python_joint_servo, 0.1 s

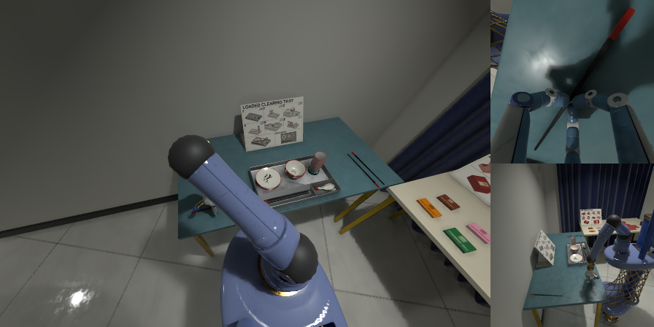R joints -45 49 -17 116 38 20 -3, 403 203 793, 0 -1 -100, 100 3 0, 4, tips 0 -13 133, 7 5 133, -7 5 133. Torso joints 583. Base. Camera 14 134 1601, 61 -14 -78, -23 -97 0
arm.servo_j([-0.794, 0.856, -0.296, 2.026, 0.656, 0.355, -0.055])
arm.gripper.move(0.004)
arm.move_thumb(0.000, -0.013, 0.133)
arm.move_index(0.007, 0.005, 0.133)
arm.move_middle(-0.007, 0.005, 0.133)
torso.move(0.583)
base.move(0.000, 0.000, 0.000)

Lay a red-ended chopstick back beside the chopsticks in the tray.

arm.servo_j([-0.795, 0.843, -0.303, 2.034, 0.651, 0.362, -0.056])
arm.gripper.move(0.000)
arm.move_thumb(0.000, -0.010, 0.132)
arm.move_index(0.007, 0.004, 0.131)
arm.move_middle(-0.005, 0.003, 0.131)
